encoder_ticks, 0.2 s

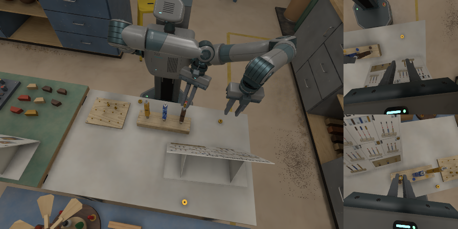R joints 134 -7 -93 86 -68 94 111, 493 151 1047, 36 -13 -92, -34 -94 0, 14. L joints 148 47 -121 92 -54 103 39, 524 359 1085, 0 0 -100, -1 100 0, 36. Torso joints 483. Base. Camera 998 110 1756, -52 -2 -85, -15 99 7
3569,1967,995,3029,1279,3118,3309,14,3727,2588,666,3099,1437,3222,2491,36,483,0,0,2048

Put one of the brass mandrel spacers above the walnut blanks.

3562,1968,989,3045,1273,3107,3321,0,3726,2588,666,3098,1437,3222,2491,36,483,0,0,2048
